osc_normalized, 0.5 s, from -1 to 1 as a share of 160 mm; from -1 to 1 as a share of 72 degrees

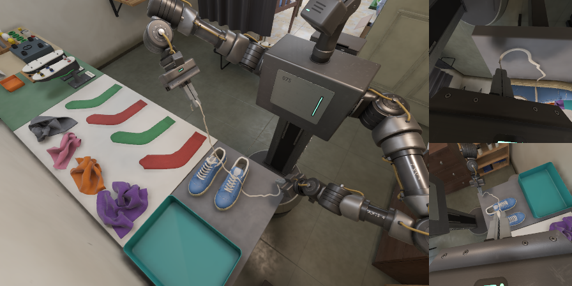R 467 -212 471, 5 61 -79, 100 -8 0, 1. L 316 104 46, -12 -63 -77, 98 -19 0, 0. Base. Camera 767 148 920, -41 -39 -83, -65 76 -4

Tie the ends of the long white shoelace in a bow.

[-0.003, 0.014, 0.006, 0.000, 0.000, 0.000, 1.00, -0.015, -0.006, -0.020, 0.000, 0.000, 0.000, 1.00, 0.000, 0.000, 0.000]
